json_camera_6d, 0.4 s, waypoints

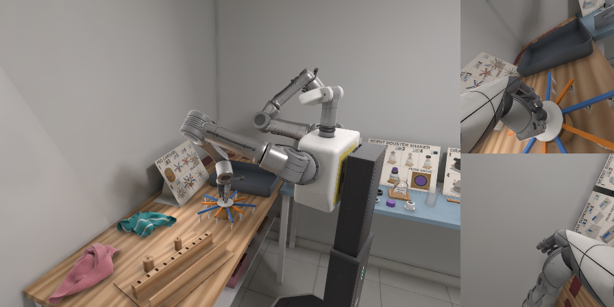R 420 -426 1763, -57 -37 73, 73 19 66, 104, tips 9 -10 133, 25 112 135, 7 113 135, -11 113 131. L -26 234 1553, -1 93 36, 11 36 -93, 27, tips 15 -30 133, 26 -72 135, 6 -74 135, -11 -68 132. Base. Camera 893, 0 -93 -36
{"right": {"position": [0.420, -0.426, 1.763], "rotation": [0.383, -0.910, -0.158, 0.725, 0.191, 0.662], "gripper": 0.104, "thumb": [0.009, -0.010, 0.133], "index": [0.025, 0.112, 0.135], "middle": [0.007, 0.113, 0.135], "ring": [-0.011, 0.113, 0.131]}, "left": {"position": [-0.026, 0.234, 1.553], "rotation": [0.993, -0.031, 0.110, 0.114, 0.360, -0.926], "gripper": 0.027, "thumb": [0.015, -0.030, 0.133], "index": [0.026, -0.072, 0.135], "middle": [0.006, -0.074, 0.135], "ring": [-0.011, -0.068, 0.132]}, "base": [0.000, 0.000, 0.000]}

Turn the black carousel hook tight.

{"right": {"position": [0.420, -0.426, 1.763], "rotation": [0.383, -0.910, -0.158, 0.725, 0.190, 0.661], "gripper": 0.104, "thumb": [0.009, -0.010, 0.133], "index": [0.025, 0.112, 0.135], "middle": [0.007, 0.113, 0.135], "ring": [-0.011, 0.113, 0.131]}, "left": {"position": [-0.024, 0.229, 1.553], "rotation": [0.789, -0.219, 0.574, 0.614, 0.291, -0.734], "gripper": 0.041, "thumb": [0.014, -0.023, 0.134], "index": [0.026, -0.079, 0.135], "middle": [0.006, -0.080, 0.135], "ring": [-0.011, -0.081, 0.132]}, "base": [0.000, 0.000, 0.000]}
